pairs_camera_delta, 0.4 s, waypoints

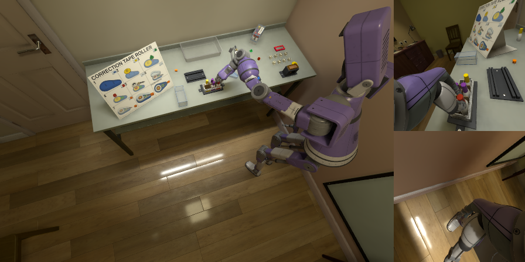R 818 -5 1675, -50 8 86, 54 81 23, 96, tips 15 -12 123, 21 106 124, 4 106 125, -13 107 122. L 146 -364 1272, -27 17 95, 67 -68 31, 4, tips 16 -34 124, 16 -61 125, 7 -44 69, -10 -40 61. Base. Camera 1917, 5 -37 -93

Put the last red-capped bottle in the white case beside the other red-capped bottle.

R: position x=+0 y=+0 z=+0 thumb thumb_x=+0 thumb_y=+0 thumb_z=+0 middle middle_x=+0 middle_y=+0 middle_z=+0 ring ring_x=+0 ring_y=+0 ring_z=+0 | L: position x=+0 y=+1 z=+2 grip=-4 thumb thumb_x=-1 thumb_y=-5 thumb_z=-1 index index_x=+1 index_y=+5 index_z=-1 middle middle_x=+0 middle_y=+0 middle_z=+0 ring ring_x=+0 ring_y=+0 ring_z=+0 | base forward=+0 left=+0 turn_left=+0.0
